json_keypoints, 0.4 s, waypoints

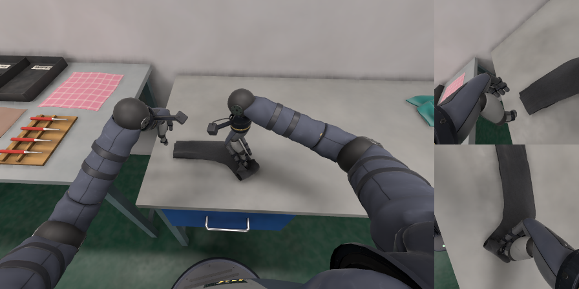R 442 -172 834, -60 -30 -74, 66 33 -67, 0, tips 15 37 125, 22 51 126, 4 51 125, -13 47 122, -28 49 109. L 563 62 899, 3 -1 -100, -97 24 -3, 46, tips 15 -16 124, 21 -77 125, 4 -78 126, -12 -78 122, -28 -80 110. Base. Head -12 52. Camera 124 -16 1374, 60 -13 -79, -21 -98 0
{"right": {"points": [514.7, -135.2, 922.3, 435.9, -175.1, 840.5, 449.1, -168.4, 827.0], "thumb": [14.7, 37.4, 125.0], "index": [22.4, 50.7, 125.7], "middle": [4.1, 51.0, 125.4], "ring": [-12.5, 46.9, 121.6], "little": [-27.9, 49.4, 109.4]}, "left": {"points": [559.9, 62.8, 1018.8, 531.2, 69.5, 897.8, 595.6, 53.9, 899.9], "thumb": [15.1, -16.2, 124.4], "index": [20.7, -77.5, 125.5], "middle": [4.2, -77.5, 125.6], "ring": [-12.4, -77.8, 121.8], "little": [-27.7, -80.0, 109.5]}, "base": [0.0, 0.0, 0.000], "head": [-0.209, 0.907]}

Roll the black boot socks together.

{"right": {"points": [516.8, -134.0, 926.5, 439.5, -173.1, 842.8, 453.0, -166.4, 829.6], "thumb": [16.2, 44.4, 121.4], "index": [21.0, 51.2, 124.7], "middle": [4.1, 54.5, 124.9], "ring": [-12.5, 55.4, 122.1], "little": [-28.9, 56.4, 109.9]}, "left": {"points": [559.9, 62.9, 1018.8, 531.1, 69.6, 897.8, 595.7, 53.9, 899.8], "thumb": [15.3, -15.7, 124.5], "index": [20.6, -77.4, 125.5], "middle": [4.0, -78.2, 125.2], "ring": [-12.4, -77.9, 121.7], "little": [-27.7, -80.2, 109.5]}, "head": [-0.207, 0.906]}
